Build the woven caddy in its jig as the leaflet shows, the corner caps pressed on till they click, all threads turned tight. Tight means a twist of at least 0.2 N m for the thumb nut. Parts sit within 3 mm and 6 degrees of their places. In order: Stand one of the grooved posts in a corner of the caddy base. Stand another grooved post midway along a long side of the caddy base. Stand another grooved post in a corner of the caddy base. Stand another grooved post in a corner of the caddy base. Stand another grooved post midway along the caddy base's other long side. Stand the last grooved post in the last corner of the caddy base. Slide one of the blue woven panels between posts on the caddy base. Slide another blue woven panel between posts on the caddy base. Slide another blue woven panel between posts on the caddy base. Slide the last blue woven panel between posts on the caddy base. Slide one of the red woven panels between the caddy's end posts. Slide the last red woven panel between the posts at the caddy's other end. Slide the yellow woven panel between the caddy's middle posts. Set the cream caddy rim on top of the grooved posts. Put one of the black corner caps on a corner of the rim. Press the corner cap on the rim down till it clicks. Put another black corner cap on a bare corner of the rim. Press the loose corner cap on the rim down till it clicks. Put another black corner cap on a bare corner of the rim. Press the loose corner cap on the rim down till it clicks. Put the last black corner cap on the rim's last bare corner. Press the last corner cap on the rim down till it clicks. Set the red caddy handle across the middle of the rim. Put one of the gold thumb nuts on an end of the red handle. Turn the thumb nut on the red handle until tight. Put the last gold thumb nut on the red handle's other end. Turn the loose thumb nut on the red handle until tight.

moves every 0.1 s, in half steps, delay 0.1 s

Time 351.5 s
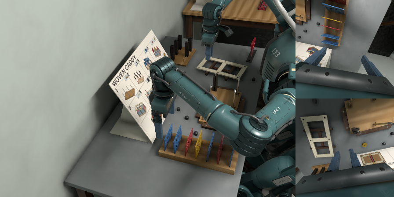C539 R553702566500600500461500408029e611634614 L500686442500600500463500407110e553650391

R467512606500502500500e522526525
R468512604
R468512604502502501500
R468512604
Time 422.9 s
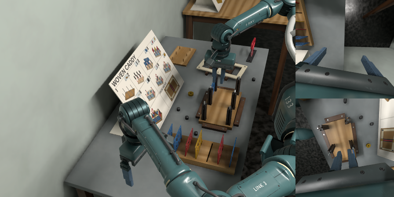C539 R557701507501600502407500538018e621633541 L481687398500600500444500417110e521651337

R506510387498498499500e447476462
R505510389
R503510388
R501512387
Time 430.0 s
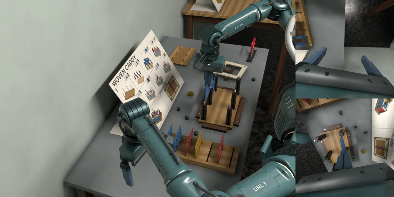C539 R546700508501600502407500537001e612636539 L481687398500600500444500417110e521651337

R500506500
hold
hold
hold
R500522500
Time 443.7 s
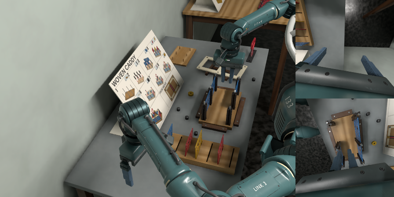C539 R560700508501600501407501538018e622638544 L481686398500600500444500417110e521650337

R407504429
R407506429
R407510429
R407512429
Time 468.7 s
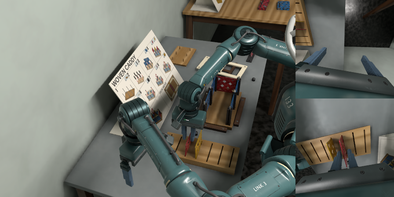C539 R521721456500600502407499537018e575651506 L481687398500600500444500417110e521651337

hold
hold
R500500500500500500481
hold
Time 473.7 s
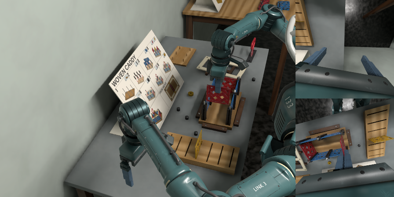C539 R553696491500600500463500407001e608648542 L481687398500600500444500417110e521651337

R500518500
R500512500
R500508500
R500506500
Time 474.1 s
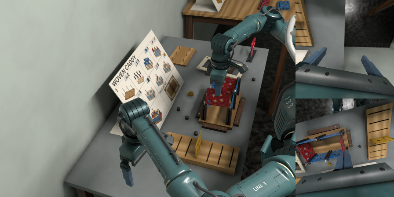C539 R553699491500600500463500407001e607650543 L481687398500600500444500417110e521651337

R500508500
R500506500
R500506500
hold
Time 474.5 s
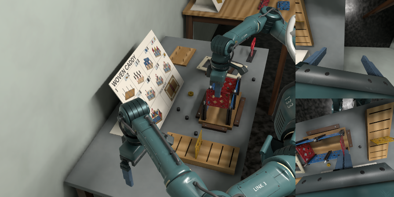C539 R553701491500600500463500407001e607651543 L481687398500600500444500417110e521651337

hold
hold
R500520500e500500500
R500544500e500514504
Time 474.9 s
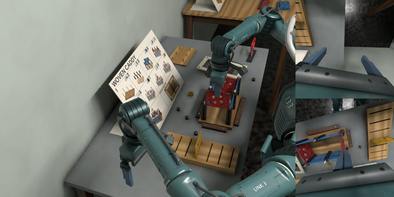C539 R553701491500600500463500407001e607651543 L481687398500600500444500417110e521651337

R500564500
R500570500
R499560502
R500546500
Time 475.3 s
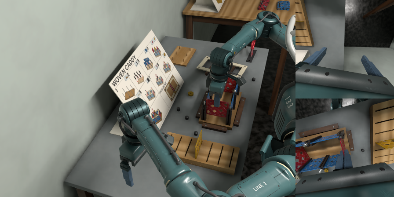C539 R553714491500600500463500407001e607656544 L481687398500600500444500417110e521651337

R500530500
R500520500
R498510499
R500504500
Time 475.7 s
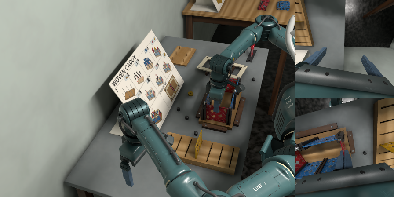C539 R553720491499600500463500407001e606660544 L481687398500600500444500417110e521651337

hold
R500502500500502500500
hold
hold
R500502500500500500517
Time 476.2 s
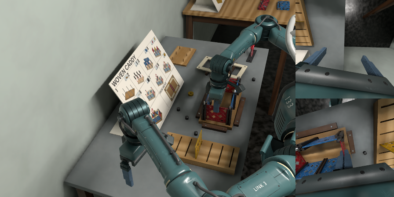C539 R553720491500600501462500407001e606660544 L481687398500600500444500417110e521651337

hold
hold
hold
R500496500
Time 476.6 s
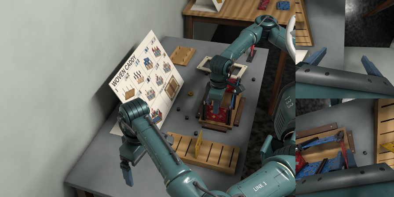C539 R553720491500600501462500407019e606660544 L481687398500600500444500417110e521651337

R500478500
R500452500
R500424500
R499410497500502500500e504450491
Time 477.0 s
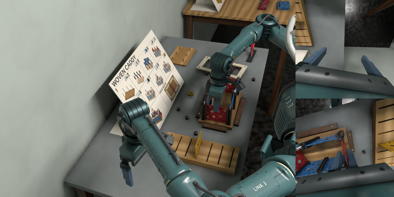C539 R553714491499600500462500407018e607656544 L481687398500600500444500417110e521651337

R494426489500510500500
R489454480500520500500
R486484472500532500500
R481500468500538500500
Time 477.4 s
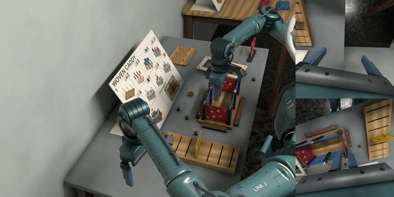C539 R552701489499600501456500410018e606650541 L481687398500600500444500417110e521651337

R480510465500540500500
R480510465500540500500
R480508465500540500500
R480508465500540500500
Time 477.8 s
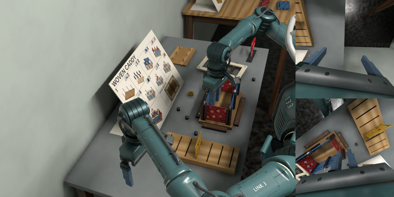C539 R548702482500600501433500426018e600648537 L481687398500600500444500417110e521651337

R480508465500540500500
R480508465500540500500
R478508464499540502500
R478508464499540502500
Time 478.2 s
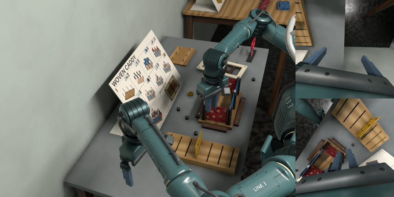C539 R543704474500600501412501452018e592647529 L481687398500600500444500417110e521651337

R480508465500540500500
R480508465500540500500
R480508465500540500500e477490468
R480508465500540500500
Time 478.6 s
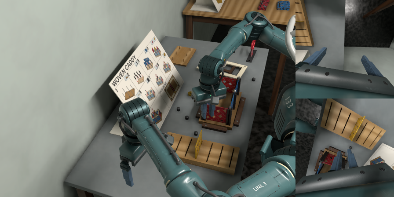C539 R539706467500600501402500479018e586646523 L481687398500600500444500417110e521651337

R480506465500540500500
R480508465499540502500
R480508465499540502500
R480508465500540500500
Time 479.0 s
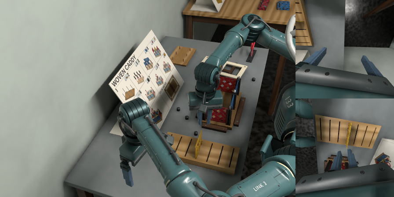C539 R535707460500600501400500504018e583645517 L481687398500600500444500417110e521650337

R481506468500536500500
R486508472500532500500
R489512480500524500500
R492518488500516500500
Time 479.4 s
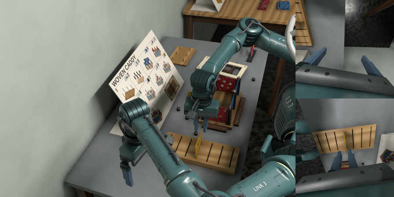C539 R531708454500600502405500530018e579645511 L481687398500600500444500417110e521650337

R496520494
R499518497
R500510500
R500506500
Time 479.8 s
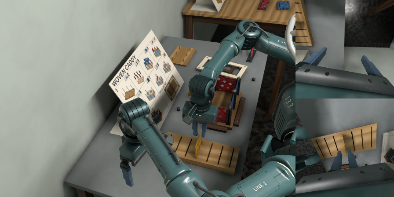C539 R530712452501600502407500537018e578647509 L481687398500600500444500417110e521650337

hold
hold
hold
R500516500
R500532500499502502500
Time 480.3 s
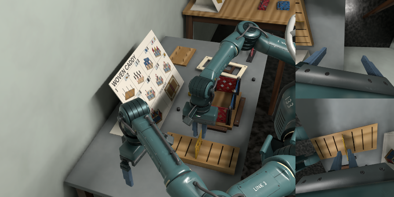C539 R530713452501600502407500537018e578648509 L481687398500600500444500417110e521650337

R500540500
R499534502500500500500
R500524500
R500516500
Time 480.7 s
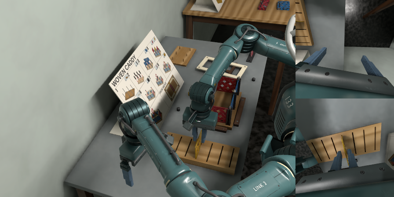C539 R530720452500600501407500537018e577651509 L481687398500600500444500417110e521650337

R500508500
hold
hold
R500500500500500500481
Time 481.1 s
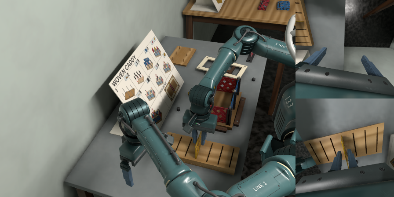C539 R530722452500600501407500537018e576652509 L481687398500600500444500417110e521650337

hold
hold
hold
hold
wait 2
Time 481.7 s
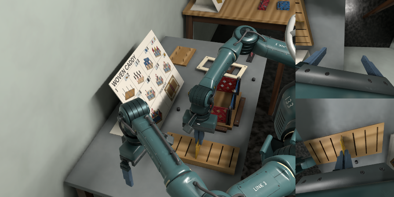C539 R530722452500600501407500537002e576652509 L481687398500600500444500417110e521650337

hold
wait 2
R500480500
R500458500
R503440503500504500500
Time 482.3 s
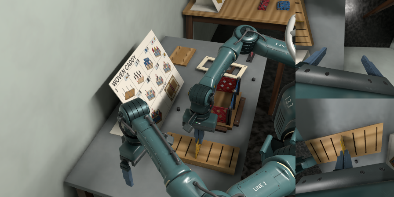C539 R530719452500600501407500537001e577652509 L481687398500600500444500417110e521650337

R506438511500510500500
R511444524500520500500
R516454538500530500500
R521458546500536500500e535466535
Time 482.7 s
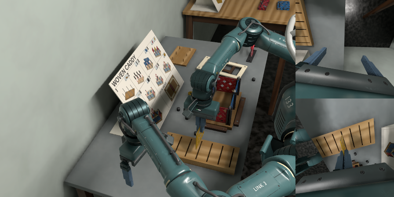C539 R532706457500600501413499549001e581644513 L481687398500600500444500417110e521650337

R522458549500538500500
R522458549500538500500
R522458549500538500500
R524458550501540498500
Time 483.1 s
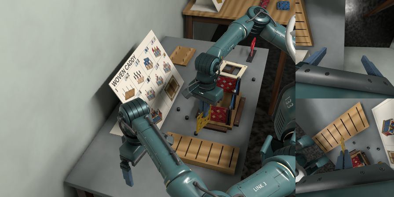C539 R537698467500600501429499571001e589637521 L481687398500600500444500417110e521651337

R524456550501540498500
R522458549500538500500
R522462551500538500500
R525470552500540500500
